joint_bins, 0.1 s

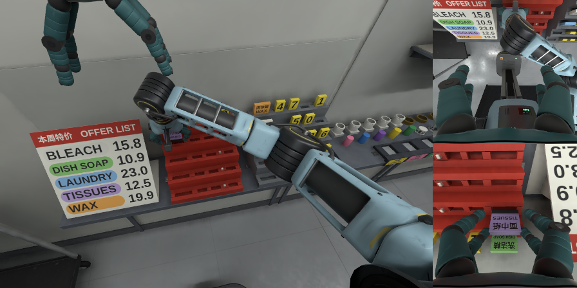R joints 68 1 -64 75 -140 97 150, 567 39 1018, 38 -1 -92, 0 100 -1, 62, tips 19 -39 131, 19 39 131, -19 35 131, -19 -34 131. L joints 153 15 -122 77 -31 98 -41, 418 69 1319, 0 0 -100, 0 -100 0, 112, tips 19 66 131, 19 -66 131, -19 -66 131, -19 66 131. Torso joints 752. Base. Head -11 49. Camera 131 -15 1449, 65 -13 -75, -20 -98 0

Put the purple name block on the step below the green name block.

128 128 128 128 128 128 128 142 128 128 128 128 128 128 128 128 128 128 128 128 128 128 128 128 128 128 128 255 128 128 128 128 128 128 128 128 128 128 128 128 128 128 128 128 128 128
